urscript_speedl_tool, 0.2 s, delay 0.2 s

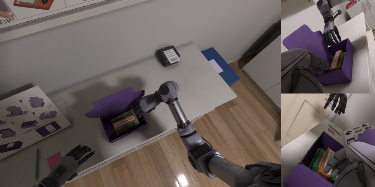R 22 766 229, -19 98 -9, -89 -21 -40, 43, tips 15 21 124, 23 78 125, 5 79 125, -14 79 122, -35 80 109. L -259 692 -27, 15 97 21, -55 26 -80, 96, tips 15 13 123, 26 -105 124, 5 -106 125, -16 -106 122, -39 -100 104. Base. Camera 1662, 0 91 42, 100 0 0

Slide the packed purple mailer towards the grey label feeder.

speedl(in_tool([0.002, -0.025, 0.011, 0.00, 0.00, 0.00]), a=5) # right
rq_move(125) # right
set_thumb([0.000, 0.000, 0.000]) # right
set_index([0.000, 0.000, 0.000]) # right
set_middle([0.000, 0.000, 0.000]) # right
set_ring([0.000, 0.000, 0.000]) # right
set_little([0.000, 0.000, 0.000]) # right
speedl(in_tool([0.000, 0.000, 0.000, 0.00, 0.00, 0.00]), a=5) # left
rq_move(0) # left
set_thumb([0.000, 0.000, 0.000]) # left
set_index([0.000, 0.000, 0.000]) # left
set_middle([0.000, 0.000, 0.000]) # left
set_ring([0.000, 0.000, 0.000]) # left
set_little([0.000, 0.000, 0.000]) # left
set_base([0.000, 0.000, 0.00])
